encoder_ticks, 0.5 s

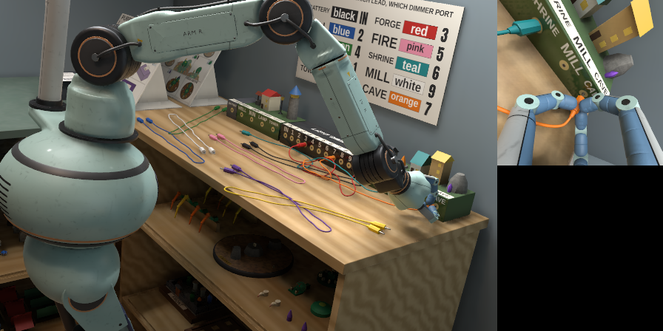R joints 41 62 81 -65 -42 97, 637 -377 36, 86 2 -50, 28 -86 44, 7, tips 0 -14 133, 6 4 131, -12 8 133. Torso joints 311. Base. Camera -437 -1158 539, 54 77 -34, 84 -54 11
2513,2750,2974,1304,1568,3147,7,0,-14,133,6,4,131,-12,8,133,311,0,0,2048

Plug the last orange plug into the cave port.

2509,2754,2965,1303,1572,3152,0,0,-9,130,5,3,129,-5,3,128,311,0,0,2048
